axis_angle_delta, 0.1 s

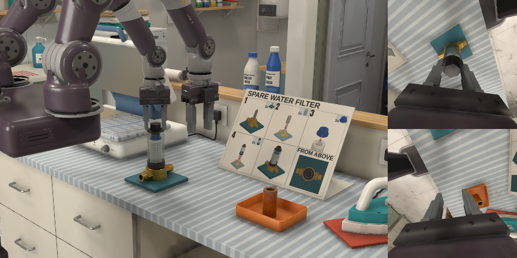R 446 -179 247, 0 1 -100, 100 -8 0, 46. L 475 68 194, 0 0 -100, -82 57 0, 45. Base. Camera -488 -1241 641, 63 73 -27, 76 -65 0

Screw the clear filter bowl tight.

right position: 0.0 0.0 0.0; rotation: -0.99 -0.13 0.03 0.1
left position: 0.0 0.1 0.0; rotation: -0.12 0.15 0.98 0.2
base: 0.0 0.0 0.0
